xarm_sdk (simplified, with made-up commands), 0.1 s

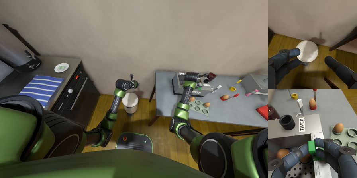R 616 -505 167, -1 -72 -69, -100 2 -1, 7, tips 0 -13 145, 12 11 146, -12 11 147. L 567 77 129, 55 10 -83, 18 -98 0, 46, tips 0 32 145, 12 -31 146, -12 -31 146. Base. Camera 102 7 808, 52 7 -85, 12 -99 0
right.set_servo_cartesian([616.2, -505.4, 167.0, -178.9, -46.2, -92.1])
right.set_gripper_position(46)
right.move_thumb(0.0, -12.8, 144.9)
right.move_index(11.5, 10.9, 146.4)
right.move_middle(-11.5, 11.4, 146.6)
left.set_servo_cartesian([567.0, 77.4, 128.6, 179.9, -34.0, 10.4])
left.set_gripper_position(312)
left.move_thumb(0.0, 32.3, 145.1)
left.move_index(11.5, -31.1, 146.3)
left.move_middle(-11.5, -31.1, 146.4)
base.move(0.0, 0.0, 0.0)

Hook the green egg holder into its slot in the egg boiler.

right.set_servo_cartesian([615.9, -505.3, 162.1, -178.8, -46.2, -92.1])
right.set_gripper_position(0)
right.move_thumb(0.0, -0.1, 139.5)
right.move_index(11.5, 0.7, 142.1)
right.move_middle(-11.5, 1.1, 142.7)
left.set_servo_cartesian([566.9, 77.5, 128.7, 179.9, -34.0, 10.4])
left.move_thumb(0.0, 32.4, 145.1)
left.move_index(11.5, -31.3, 146.3)
left.move_middle(-11.5, -31.3, 146.4)
